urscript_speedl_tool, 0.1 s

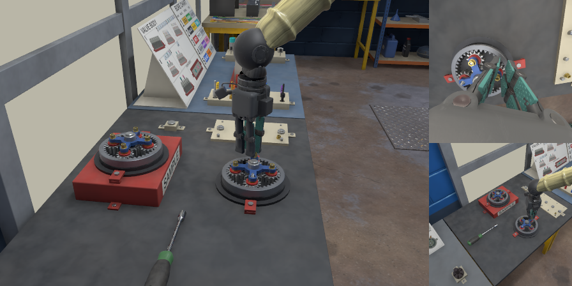R 82 435 800, 0 100 0, 61 0 80, 15. Base. Camera 509, 0 47 88, 100 0 0

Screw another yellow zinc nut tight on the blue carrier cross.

speedl(in_tool([-0.001, -0.041, -0.008, 0.00, -0.03, -2.28]), a=5)
rq_move(222)
set_base([0.000, 0.000, 0.00])
